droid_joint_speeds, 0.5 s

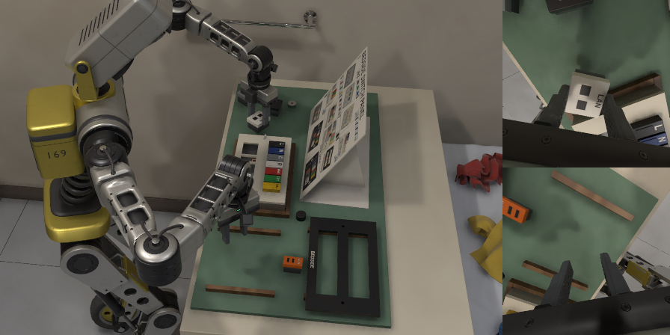R joints 93 80 -93 131 91 -90 -59, 319 -300 131, 0 0 -100, -94 -34 0, 40. L joints 98 37 -110 86 -83 76 80, 503 192 87, 0 0 -100, 53 -85 0, 47. Torso joints 403. Base. Camera 99 -1337 1311, 18 72 -67, 97 -24 1

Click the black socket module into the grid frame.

[0.00, 0.00, 0.00, 0.00, 0.00, -0.01, 0.00, 0.64, 0.22, -0.38, 0.06, 0.26, 0.18, 0.06, 1.21, 0.67, -0.002, 0.000, 0.000, 0.000]
